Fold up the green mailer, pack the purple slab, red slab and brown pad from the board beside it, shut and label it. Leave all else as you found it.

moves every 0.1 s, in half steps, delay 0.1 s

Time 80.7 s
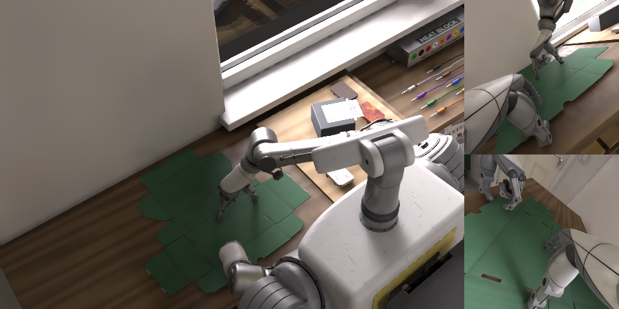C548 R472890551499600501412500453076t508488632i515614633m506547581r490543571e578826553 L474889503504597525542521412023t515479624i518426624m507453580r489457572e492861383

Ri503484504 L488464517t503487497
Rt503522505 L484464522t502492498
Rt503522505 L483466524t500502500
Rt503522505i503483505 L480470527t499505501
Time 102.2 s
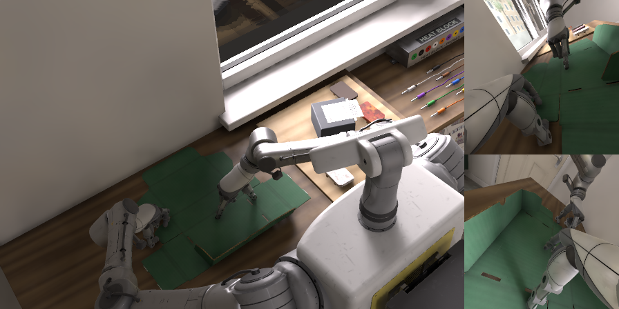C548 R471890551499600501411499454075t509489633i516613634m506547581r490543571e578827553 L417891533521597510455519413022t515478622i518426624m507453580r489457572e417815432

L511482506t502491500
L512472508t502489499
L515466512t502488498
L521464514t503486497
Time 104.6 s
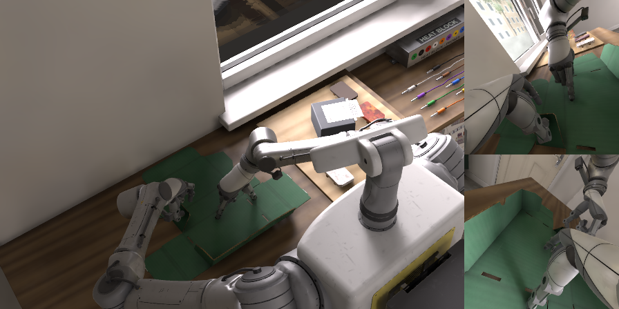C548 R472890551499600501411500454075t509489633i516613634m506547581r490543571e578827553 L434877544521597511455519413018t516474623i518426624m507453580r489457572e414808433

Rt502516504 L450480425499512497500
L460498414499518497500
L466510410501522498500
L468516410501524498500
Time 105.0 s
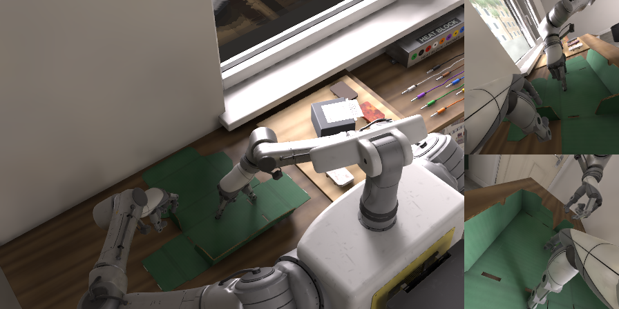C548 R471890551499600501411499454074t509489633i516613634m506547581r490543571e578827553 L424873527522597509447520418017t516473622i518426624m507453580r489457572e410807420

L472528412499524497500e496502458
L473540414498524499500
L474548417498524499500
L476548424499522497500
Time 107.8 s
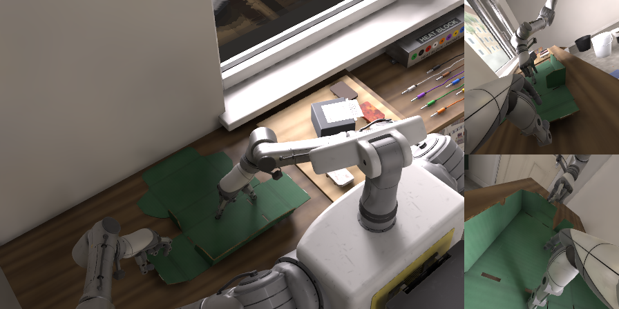C548 R471890551499600501411499454075t509488632i516612634m506547581r490543571e578827553 L421879504526596506430523433022t515478623i518426624m507453580r489457572e409808408

L537490528505500493500t503485498e502504511
L536498525
L529510514503500503500
Rt503519504 L522518504505502510500t499502503
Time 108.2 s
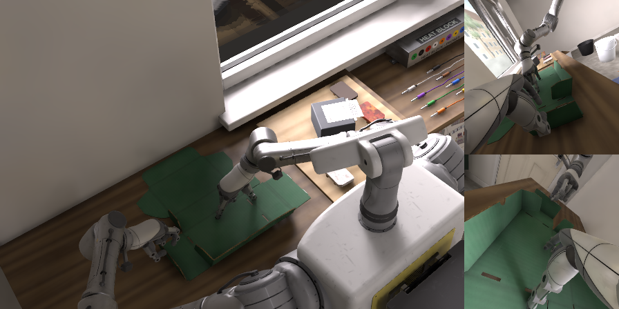C548 R471890551499600501411499454074t509489633i516613634m506547581r490543571e578827553 L427876509529595508430527433005t518462619i518426624m507453580r489457572e410809410

Lt499506504
L505512498501500504500t498511505
Lt498509502
Lt499507501
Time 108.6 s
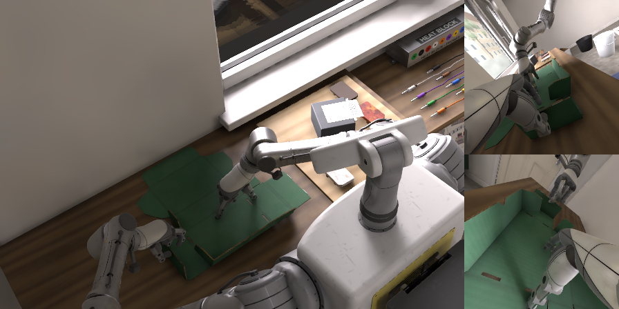C548 R471890551499600501411499454075t509489633i516613634m506547581r490543571e578827553 L429878508524597510429524434012t517468623i518426624m507453580r489457572e410809408

Lt499505501
Rt503520504
Lt500501500
Lt500498499i500501500
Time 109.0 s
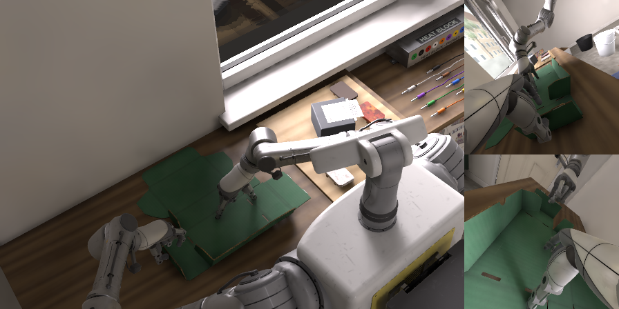C548 R471890551499600501411499454075t509489633i516613634m506547581r490543571e578827553 L429878508524597510429524434019t515475624i518426624m507453580r489457572e410809408

L499502502499500502500i500505500
L499504502499500504500
L500504500498500506500i500505500
L498504499498502506500i500505500
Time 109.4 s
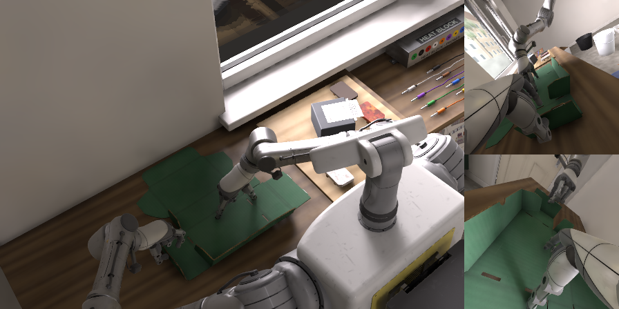C548 R471890551499600501411500454075t509489633i516613634m506547581r490543571e578827553 L429879508522597510428523434015t516474623i518430624m507453580r489457572e409808408

L498504499498502506500i500505500
L499504502498500506500i500505500
Rt503519504 L499504502498500506500i501505500
L498504499498502506500i501505500
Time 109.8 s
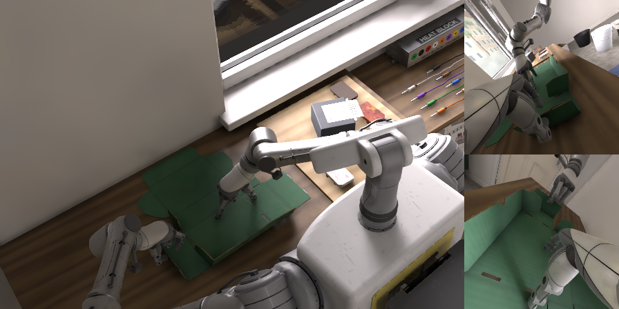C548 R471890551499600501411500454075t509489633i516613634m506547581r490543571e578827553 L428879508518598508427519434012t516474623i518436624m507453580r489457572e409808408

L498504499498502506500i501505500
Rt502518504 L497504501498500506500i500505500
L497504501498500506500i500505500
Rt502517504 L500504500498500506500t500496499i500502498r500500499
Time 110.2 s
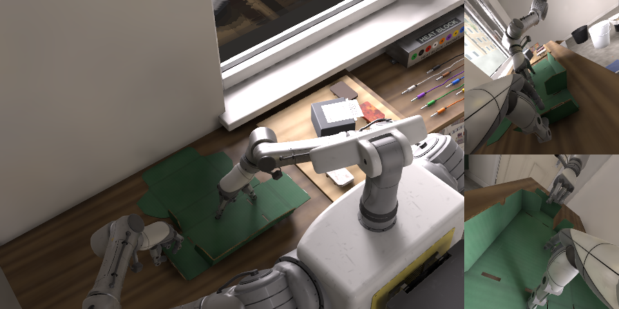C548 R471890551499600501411499454075t509489633i516613634m506547581r490543571e578827553 L427880507514599507426515435009t516473623i519442624m507453580r489457572e409807408

L500506500498500506500t501493498i501504497m500500497r500500497
L498506499498500506500t501490497i502506495m500500496r500500497
Rt502516504 L498504499498502506500t500491498i501506497r500500497
L498504499498502506500t500492499i500505498m500500497r500500497
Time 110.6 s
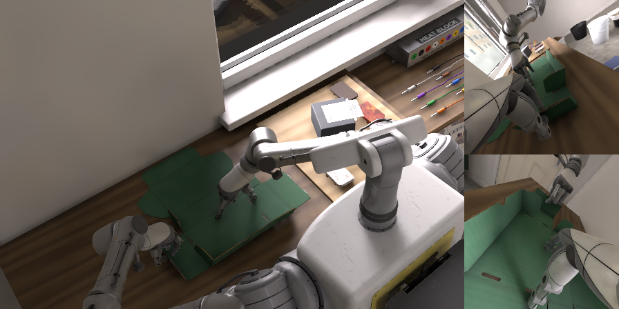C548 R471890551499600501411499454075t509489633i516613634m506547581r490543571e578827553 L427881507510599506425511435000t517467621i521448620m507453577r489457569e408806408

L498504499498500506500t500494499m500500497r500500497
L498504499498500506500t500494499i501504499m500500497r500500497
L499504502t500494498i501505498m500500497r500499497
Lt500492498i501507497m500500497r500499497
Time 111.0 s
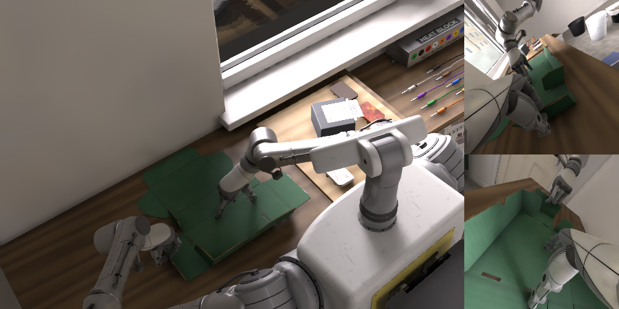C548 R471890551499600501411499454074t509489633i516613634m506547581r490543571e578827553 L426882506506600504424508435000t517464621i521449621m507453573r489457565e408806408

Lt500492498m500500497r500499497
L501498503499500502500t500491498m500500497
L506486506495500509500t501491498m500499498r500499498
L513472511488500515500t500491497m500499498
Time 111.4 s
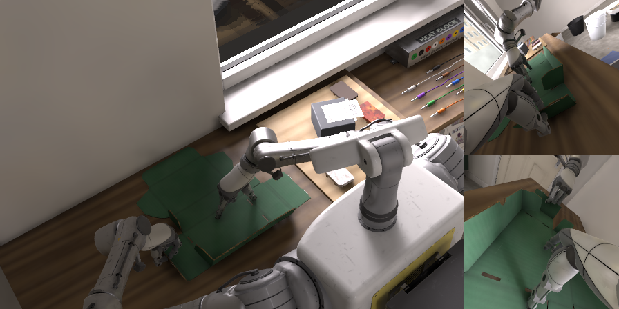C548 R471890551499600501411499454074t509489633i516613634m506547581r490543571e578827553 L426882506505600504424506435000t517464622i521449621m507453570r489455562e408805409

L521458518483500519500t500492497i501507496m500499499r500498499
Rt502515504 L531450526479500522500t500492498m500499499
L543450534486500516500t500491497i501508495
L552454539t500491497i501508495e500480549
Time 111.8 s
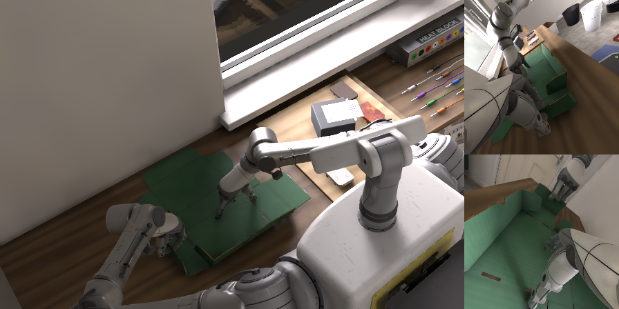C548 R471890551499600501411499454074t509489633i516613634m506547581r490543571e578827553 L431873510491599492425488435000t517464622i521449621m507452568r489453560e406799417

L557466543t501490497
L559478544t501490497i501509495
L549490536t501490497
L528498523
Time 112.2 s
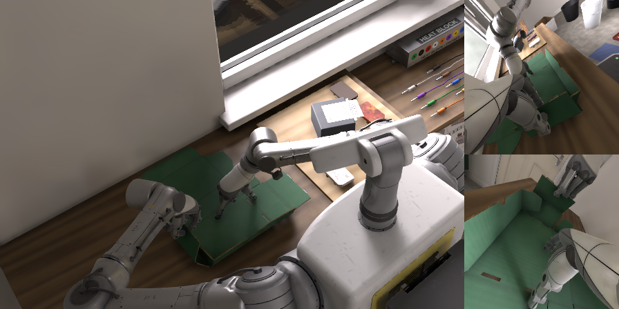C548 R471890551498600501411499454074t509489633i516613634m506547581r490543571e578827552 L442866518490599491425486435000t517465622i521448623m507451568r489453560e407798426

L484502490
Rt502514503 L448506462
L441510458507500492500t501490497i502511492
L458512470515500482500t501490497
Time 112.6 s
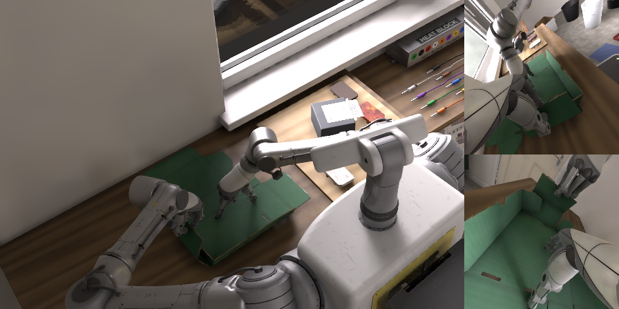C548 R471890551499600501411499454075t509489633i516612634m506547581r490543571e578826553 L438866515490599492425487435000t517464622i521450622m507451568r489453560e406797419

L469512479518500479500t501490497
Rt502516504 L472512482518500479500t500490497i501508494
L472514482518500479500t500490497
L476512483518500479500t500490497
